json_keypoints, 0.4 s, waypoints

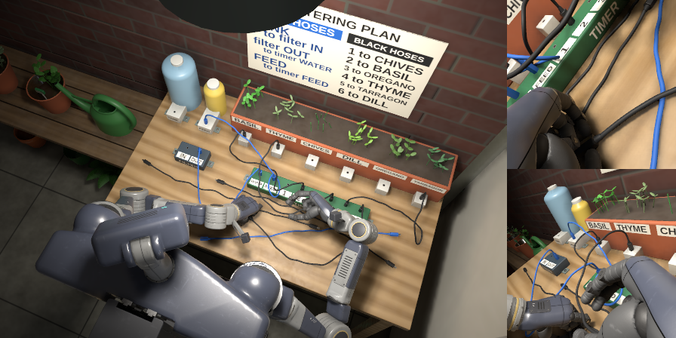R 388 -205 1021, -37 78 -51, 90 43 0, 28, tips 15 25 124, 23 68 125, 6 69 125, -10 40 66, -21 39 60. L 367 -69 844, 0 -1 -100, -90 44 -1, 6, tips 17 -33 105, 18 -64 106, 6 -43 73, -9 -40 65, -21 -39 58. Base. Camera -105 -300 2372, 39 17 -91, 37 -93 -2
{"right": {"points": [432.1, -298.4, 1082.9, 366.5, -215.5, 1021.4, 409.7, -195.1, 1021.3], "thumb": [15.1, 25.5, 124.4], "index": [23.5, 68.1, 125.2], "middle": [6.3, 68.5, 125.5], "ring": [-9.9, 40.2, 66.0], "little": [-21.4, 39.0, 59.8]}, "left": {"points": [366.7, -68.0, 964.4, 355.4, -63.3, 844.3, 378.5, -74.5, 844.5], "thumb": [16.9, -33.2, 105.4], "index": [17.7, -64.3, 106.4], "middle": [6.5, -43.3, 72.9], "ring": [-9.5, -40.2, 64.7], "little": [-21.3, -38.6, 58.1]}, "base": [0.0, 0.0, 0.000]}

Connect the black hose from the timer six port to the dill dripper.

{"right": {"points": [432.3, -298.4, 1082.9, 366.6, -215.5, 1021.3, 409.9, -195.1, 1021.2], "thumb": [15.2, 25.4, 124.4], "index": [23.4, 68.2, 125.2], "middle": [6.2, 68.8, 125.4], "ring": [-9.9, 40.4, 65.8], "little": [-21.0, 39.2, 59.7]}, "left": {"points": [367.2, -68.1, 961.0, 357.6, -63.8, 841.0, 376.3, -72.9, 841.0], "thumb": [17.9, -35.6, 106.5], "index": [17.8, -59.7, 107.5], "middle": [6.5, -43.5, 74.8], "ring": [-9.5, -40.4, 66.1], "little": [-21.2, -38.8, 59.5]}, "base": [0.2, -0.1, 0.000]}
